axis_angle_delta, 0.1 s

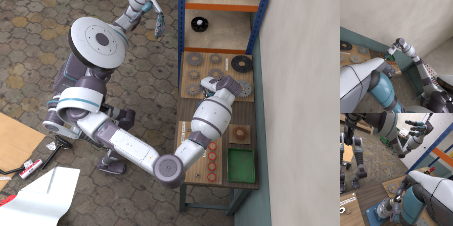R 640 36 949, 0 0 -100, -60 80 0, 10, tips 24 35 133, 27 76 135, 8 55 92. L 296 269 1151, -40 -86 -32, -92 35 20, 119, tips 21 14 152, 30 -130 154, 6 -130 154. Base. Camera 604 -827 2341, -9 47 -88, 99 14 -2

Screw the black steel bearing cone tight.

right position: 0.0 0.0 0.0; gripper: 0.0; thumb: 0.1 0.7 -0.3; index: 0.1 -0.6 -0.3; middle: 0.0 0.0 -0.4
left position: 0.0 0.0 0.0; thumb: 0.0 0.0 0.0; index: 0.0 0.0 0.0; middle: 0.0 0.0 0.0
base: 0.0 0.0 0.0
